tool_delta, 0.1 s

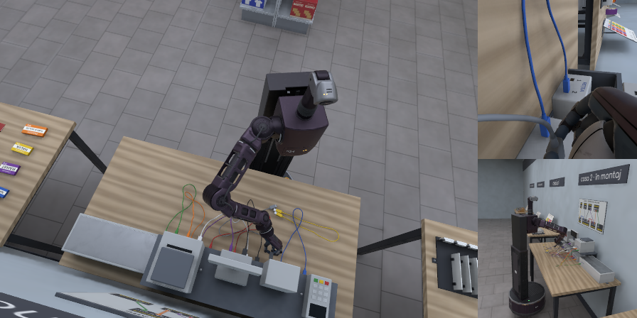R 230 1350 158, -18 69 -70, 97 0 -25, 6, tips 15 24 91, 15 50 92, 6 37 52, -9 35 47, -18 35 43. Base. Camera 2210, 5 90 43, 100 -6 0

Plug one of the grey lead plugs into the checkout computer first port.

R500500500500500500494t500509496i503486490m500500500r500501500l500500500 B500500500
